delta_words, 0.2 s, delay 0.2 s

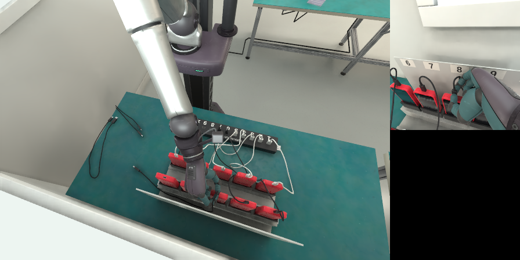R 36 562 67, 58 77 -29, -35 -8 -93, 0, tips 19 36 106, 19 53 108, 7 45 62, -10 43 56, -22 42 51. Base. Camera 754, -5 89 45, 100 6 0

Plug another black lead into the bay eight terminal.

R up 1 away 1 tipaway 0t501519488i505482487m500500500r500500500l500500500 B500500500
